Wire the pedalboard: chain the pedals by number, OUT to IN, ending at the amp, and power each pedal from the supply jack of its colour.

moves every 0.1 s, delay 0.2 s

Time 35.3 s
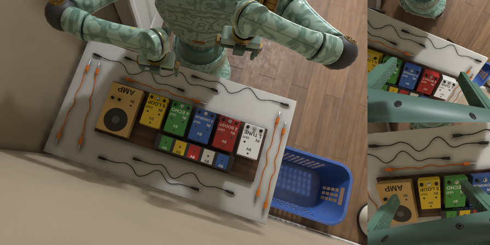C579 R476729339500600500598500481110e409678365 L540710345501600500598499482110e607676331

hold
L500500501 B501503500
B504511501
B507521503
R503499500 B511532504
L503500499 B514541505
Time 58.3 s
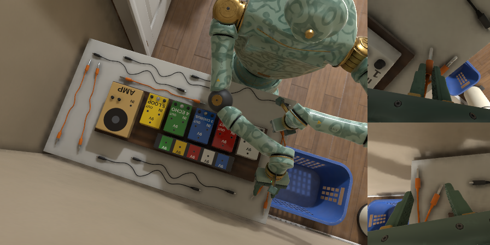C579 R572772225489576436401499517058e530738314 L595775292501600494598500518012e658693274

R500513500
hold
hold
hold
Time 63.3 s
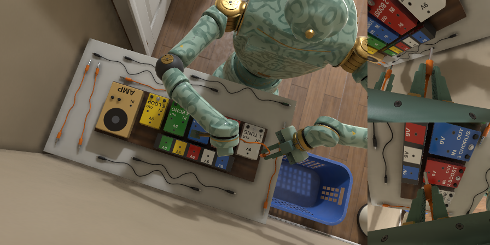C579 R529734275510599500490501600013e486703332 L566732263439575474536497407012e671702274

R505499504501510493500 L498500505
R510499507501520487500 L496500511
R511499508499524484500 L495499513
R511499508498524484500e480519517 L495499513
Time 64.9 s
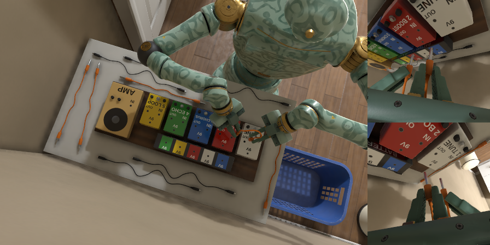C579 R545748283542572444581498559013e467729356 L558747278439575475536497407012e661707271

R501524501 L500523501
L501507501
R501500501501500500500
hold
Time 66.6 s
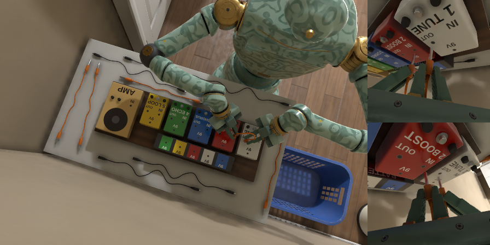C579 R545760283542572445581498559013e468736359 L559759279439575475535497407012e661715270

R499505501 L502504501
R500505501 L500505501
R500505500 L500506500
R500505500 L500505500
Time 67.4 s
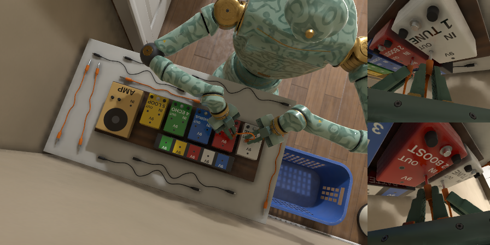C579 R545765283542572445581498559013e468739360 L560763279438575475535498406012e662718270

R500507500 L500508500
R500508501 L500508499
R500509501 L501508499
R500510501 L501509499
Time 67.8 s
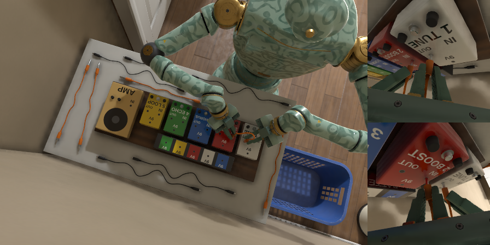C579 R545766283542571444581498559013e468740361 L560765279438574475535498406012e662720270

R500512501 L500511499
R500515501 L500514499
R500516501 L501515499
R500513501502500501500 L501515499
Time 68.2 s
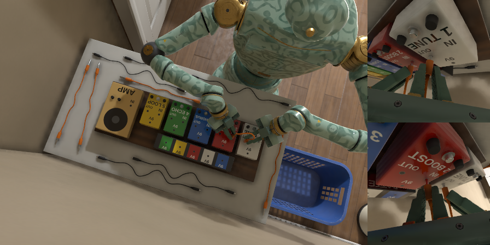C579 R545767283542570443581499559013e468741361 L560766279437573474535498406012e662722270

R500510501 L501512500
R500509501
hold
hold
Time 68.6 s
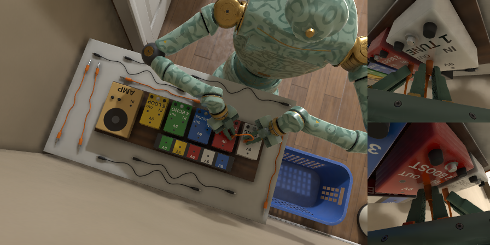C579 R545770283542570443581499559013e468742362 L560768279437573474535497406013e662723271

R500504501 L501505500
R500501501503500500515 L501502501501500497515
R500500501 L502501501
R500500501501500501500 L501500501
hold
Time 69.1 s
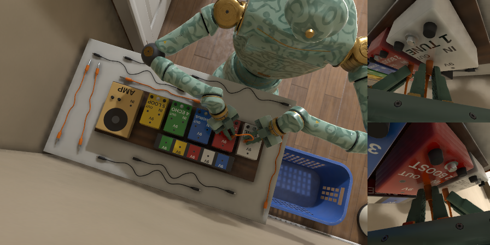C579 R545770283542571444581498559027e468742361 L560769279438574475535498406028e662723270

R500495502 L501495501
R497475505503500502500 L505475502502500497500
R494452509506500504500 L509453504503500494500
R494441510508499507500 L509443505503500492500
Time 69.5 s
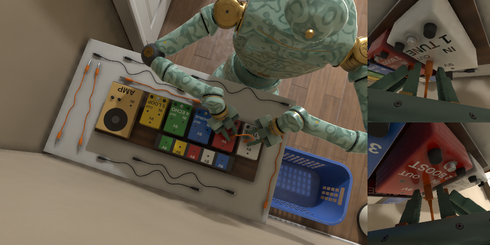C579 R545768284541572445581498558028e468738360 L561767279439575475535498406028e662718270

R495441508510499508500 L507442504504500490500
R497446504511498508500 L506447500504502489500
R498451502511496509530 L506453496504505488530
R499462499510493509500 L506464490505509487500
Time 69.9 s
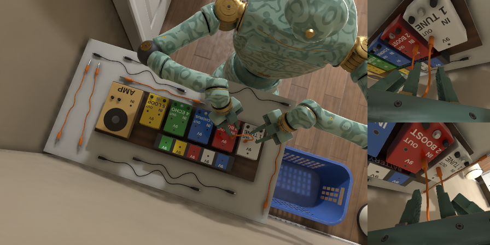C579 R542743287535582455581498559028e469717352 L564743280449583479535498406028e661697273

R500475497509489508500 L507475483505514486500
R501486494508486508500 L508487476504518486500
R501494493507484508500 L509495472502521486500
R501498492506483508500 L509499470501523486500
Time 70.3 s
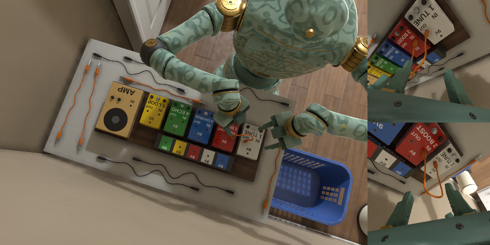C579 R542728286529592472572498569058e475703344 L567729274465593492518498402058e656690275

R500498492505483508500 L509500469500523485500
R500498492504483509500 L509500468498523485500
R501498492504483509500 L509500469496522486500
R502498492504483510500 L510500468495522486500
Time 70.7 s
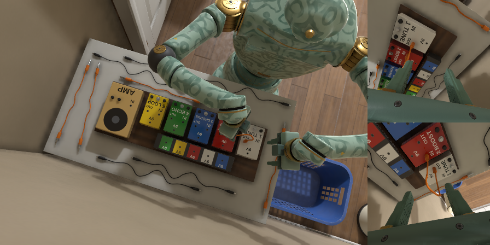C579 R542727282523597488552498585058e483699336 L571728260485599502483499401058e646690275

R501499492503483510500 L509500468494523486500
R501499492502483510500 L509500468493523486500
R501498492501483510500 L508500468491522487500
R501497492501483510500 L509500467490522488500
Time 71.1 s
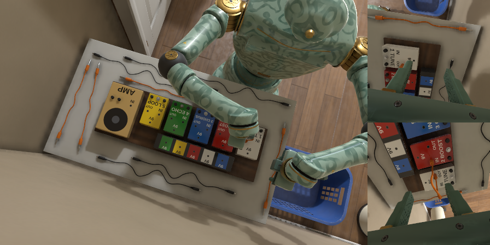C579 R542727279510599498528499596058e492695330 L574728246506600497450500413058e634690276

R501498491500483510500 L509499467489523489500
R502499491499483510500e517493493 L508499467488523490500
R502498492499484510500 L507500468487523491500
R501498493499485509500 L507504470486523492500
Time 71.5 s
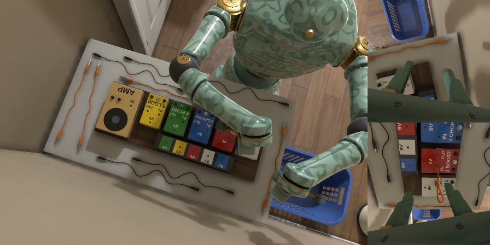C579 R542726275496600501502499600058e500692326 L578728231519596479423501436058e628695276

R501498493498486508500e510491498 L506508472485523493500
R501498495498490506500e507490500 L504518478484522494500
R501498497498493504500e504494500 L502528483484522496500
R501499499499496502500 L500538488484522497500
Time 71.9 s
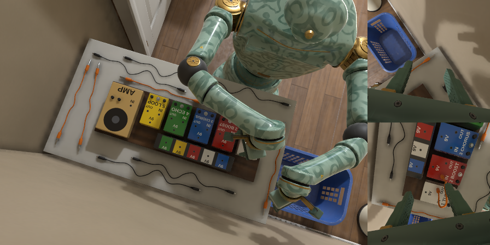C579 R542725271483598497480499598058e505688325 L580731219518587454406501466058e635706272

L498546492484522498500
R500500500 L497549494484521499500
L498549495484520500500e535537504
L498547496487518501500
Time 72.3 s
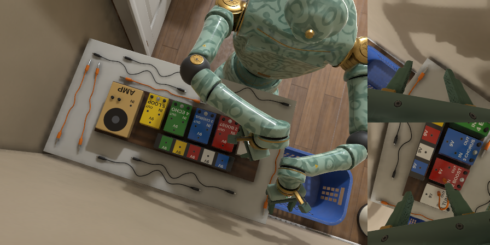C579 R542725270480598495475500597058e506688324 L580749214501573432400501499058e649726270

L499547497490515502500
L499546498493509502500
L500541499496505501500
L500525499498502501500
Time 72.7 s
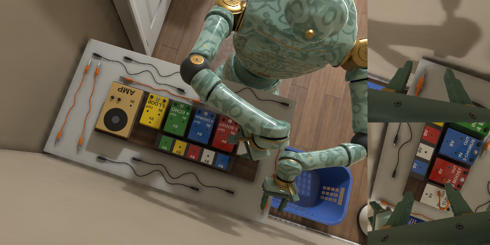C579 R543725270480598495475500597058e506688324 L579770213482560422403501524058e659738273

hold
hold
hold
hold
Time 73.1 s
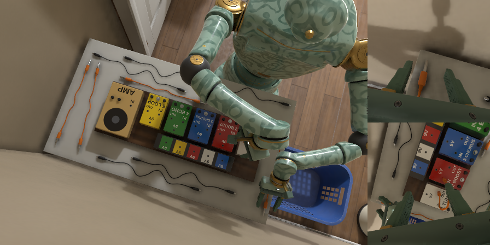C579 R543725270480598495475500597058e506688324 L579779213478558421404501527058e660742274

hold
L501499500
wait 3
L501500501500500500468
L503502502
L504504502
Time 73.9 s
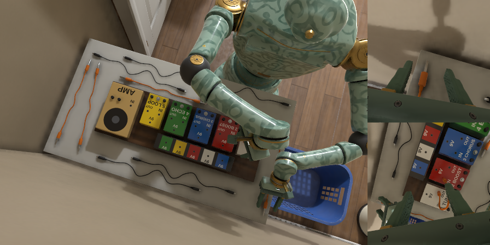C579 R543725270480598495475500597058e506688324 L579779212479558421404501527052e660741274

L503504502
L503503503
L503503503
L503503502
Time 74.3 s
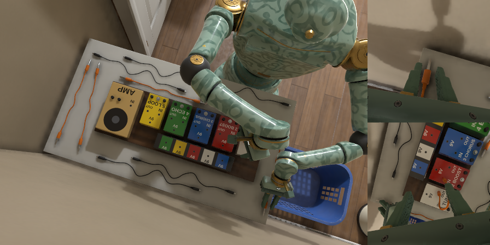C579 R543725270480598495475500597058e506688324 L581781213479558421404501527026e662742274

L502504501
L501505501
L500506501
L500505500
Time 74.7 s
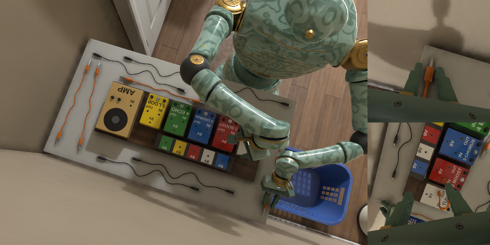C579 R543725270480598495475500597058e506688324 L582783214479558421404501527026e663743274

L500505500
L500505501
L500505501
L500499500
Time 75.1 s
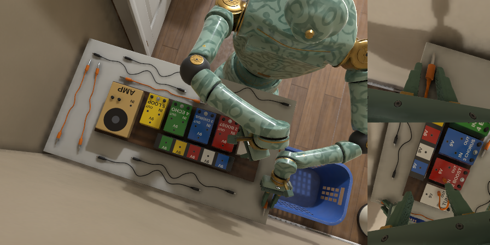C579 R543725270480598495475500597058e506688324 L582786214479557421404501527026e662744275

hold
hold
L500499501
hold
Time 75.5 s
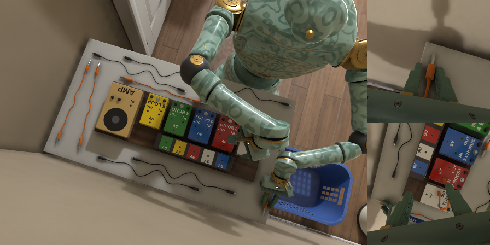C579 R543725270480598495475500597058e506688324 L582786214479558421404501527026e662744275

hold
L500499501500500500474
hold
hold
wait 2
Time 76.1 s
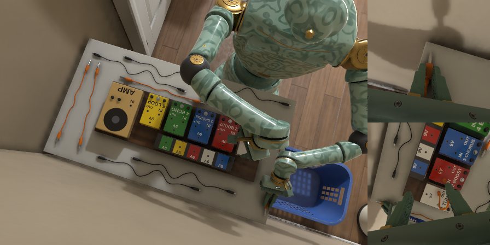C579 R543725270480598495475500597058e506688324 L582786214479558421404501527012e662744275

R500500500 L500485505499494500500
R501501499500501499500 L500462513497485500500
R501502497501502497500 L501445517496483500500
R501503495501502495500 L504439515496487500500
R502505493501503493500 L508437512497492500500
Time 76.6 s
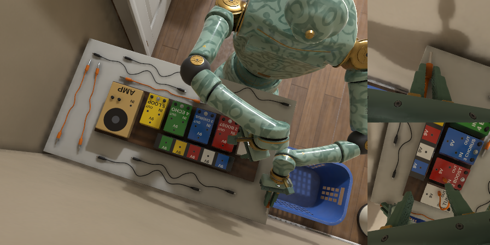C579 R543726270481598496476500597058e506689324 L582775217489556418401501513012e657743274

R502507491502504492500 L510434510497496500500
R502507490502504491500 L511432510497499500500
R503507490502504491500 L511431510497499500500e501469494
R503507490501504491500 L511431510497499500500
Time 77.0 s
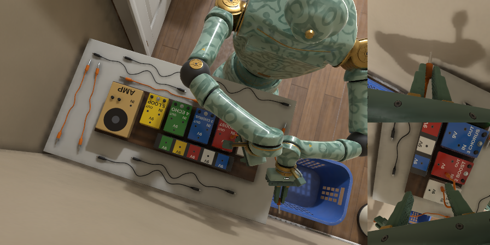C579 R543728266492600499481499598058e506693322 L585747222497551414400501504012e656735271

R503507490501503491500 L511432509
R502509488501504490500 L510438508498500500500
R504511485501506488500 L509446508497500500500
R505514481502507484500 L507460506
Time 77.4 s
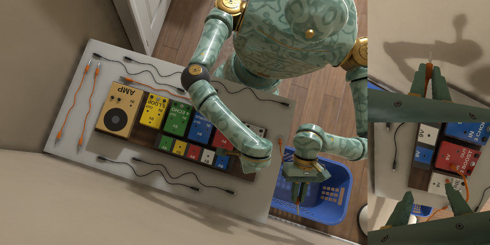C579 R544732261506600501487500599058e506699320 L590718225498549413400500503012e656720270

R506516476502509480500 L505474504
R504514481501508484500 L502487502e502486501
R502507492499504492500 L501495501499500500500
R500500499
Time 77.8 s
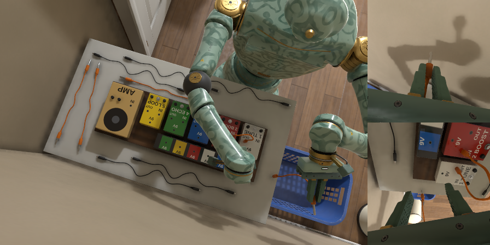C579 R546739252531595502498499600058e508708317 L592703227498547412400500503012e656711270

hold
hold
hold
hold
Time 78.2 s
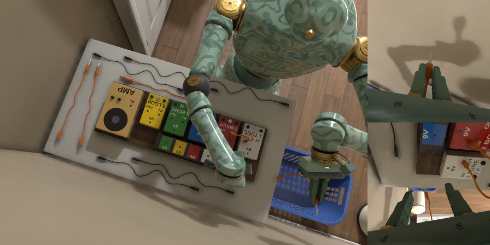C579 R546739251535594500500500600058e507708318 L592702227498546411400500503012e657711270

L499499502
L499500501
hold
hold
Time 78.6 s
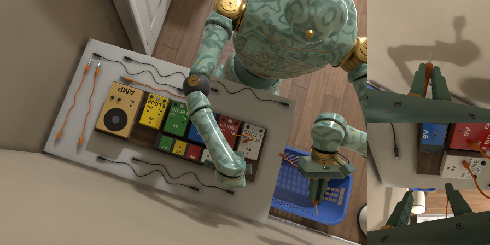C579 R546739251535594500500500600058e507708318 L592703227498546411400500503012e656711270

hold
hold
hold
B496498502
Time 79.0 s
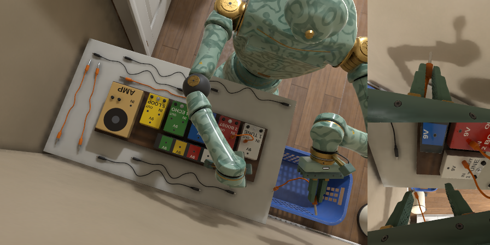C579 R546739251535594500500500600058e507708318 L592703227498546411400500503012e656711270

B487494505
B476488510
B465483514
B456478519
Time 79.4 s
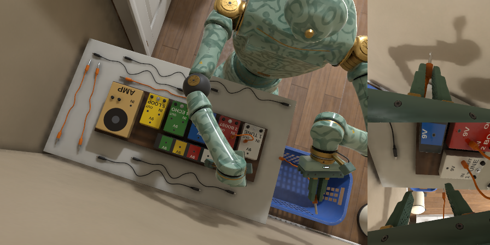C579 R547740254535594501499500600058e508708322 L593703230499546411400500502012e658711277

B449475521
B446474522
B445473522
B445473522
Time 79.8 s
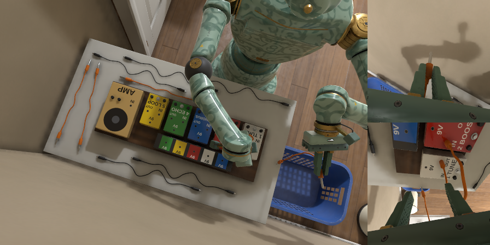C579 R553739274534594502493500600058e510708340 L601703253504546411400500496012e662711304

B449475521
B455479518
R503493504501499499500 B463483515
B473487511
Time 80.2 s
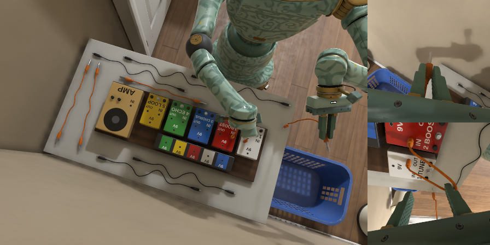C579 R558741295533594503487501599055e511709359 L607703278510546412401500489012e665711332

B484492506
hold
hold
R501497503
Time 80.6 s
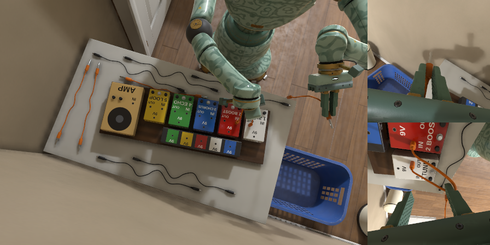C579 R560740306534594504484501599057e511709366 L609703291512546412401500487012e665711343

hold
hold
hold
hold
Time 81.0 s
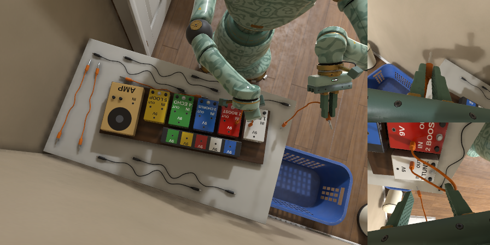C579 R560740306534594505484501599057e511709366 L609703290512546412401500487012e665711342

R500499502500500500500
hold
R503502503500500499500 L493502504
R510510504501500497500 L481506508e491489499
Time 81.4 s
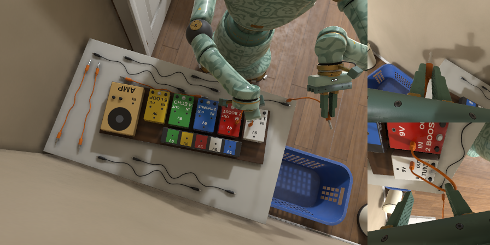C579 R560740306534594504484501599057e511709366 L609703290512546412401500487012e665711342

R515517505502500495500 L474509509e488485499
R517520506502500494500 L477511508e486493498
R520524506501499494500 L484513506
R523527506501500493500 L491513504
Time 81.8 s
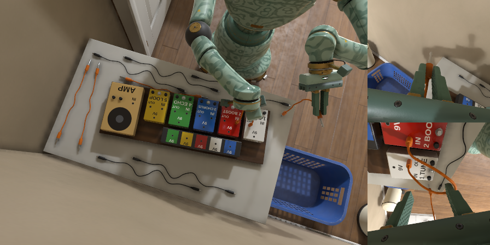C579 R565745307539592506484500599058e510715365 L601706293512546412401500487012e660707342

R524527506502500493500 L497511502
R524527506501500493500 L499509501
R519521505501500494500 L500506501
R509509503
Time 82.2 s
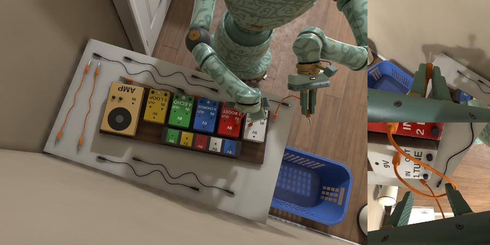C579 R575758309547588508484500599058e512725365 L597712294512546412401500487012e659709341

hold
R503498503
hold
R502499502
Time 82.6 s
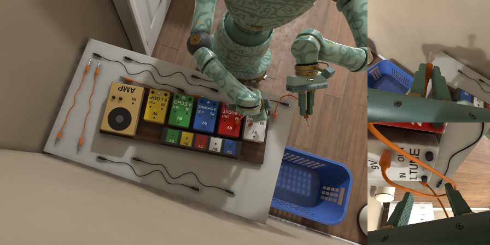C579 R578762310551586508483500599057e512728365 L597713294512546412401500487012e659710341

hold
L502498502
hold
hold
